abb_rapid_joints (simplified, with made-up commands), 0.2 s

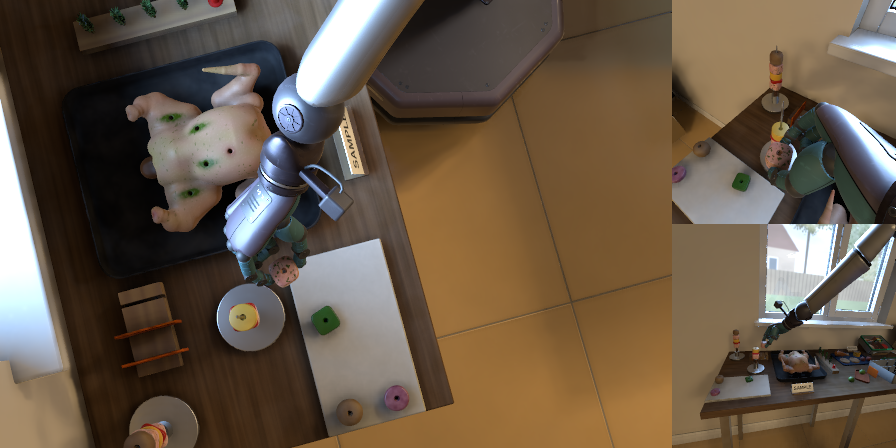R joints -31 45 -20 93 -67 -12 121, 666 225 186, 14 51 -85, 96 -27 0, 15, tips 15 25 124, 15 67 125, 6 43 64, -10 41 57, -22 41 52. Torso joints 789. Camera 667 311 1333, -7 -7 -99, -69 72 0
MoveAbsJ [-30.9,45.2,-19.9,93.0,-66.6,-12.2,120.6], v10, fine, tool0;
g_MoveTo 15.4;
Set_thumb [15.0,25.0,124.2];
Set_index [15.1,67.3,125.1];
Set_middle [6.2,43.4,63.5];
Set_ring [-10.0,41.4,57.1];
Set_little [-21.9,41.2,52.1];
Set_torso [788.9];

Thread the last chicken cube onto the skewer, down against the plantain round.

MoveAbsJ [-23.5,41.9,-9.2,91.7,-78.8,-3.1,130.0], v300, fine, tool0;
g_MoveTo 0.3;
Set_thumb [16.2,36.6,121.1];
Set_index [16.2,57.7,123.0];
Set_middle [6.2,44.5,62.8];
Set_ring [-10.0,42.4,56.2];
Set_little [-21.8,42.1,51.3];
